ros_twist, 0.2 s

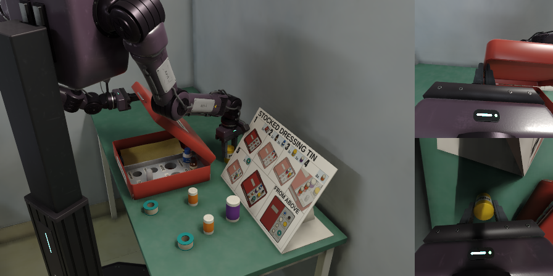R 528 -185 47, 0 0 -100, -99 16 0, 41. L 411 142 245, 87 -48 -2, -48 -87 0, 3. Base. Camera -543 -898 868, 68 52 -51, 61 -79 0

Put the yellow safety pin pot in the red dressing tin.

right_twist: {linear: {x: 0.000, y: -0.001, z: 0.076}, angular: {x: 0.00, y: 0.00, z: 0.00}}
right_gripper: {position: 0.001}
left_twist: {linear: {x: 0.000, y: 0.000, z: 0.000}, angular: {x: 0.00, y: 0.00, z: 0.00}}
left_gripper: {position: 0.000}
cmd_vel: {linear: {x: 0.000, y: 0.000}, angular: {z: 0.00}}
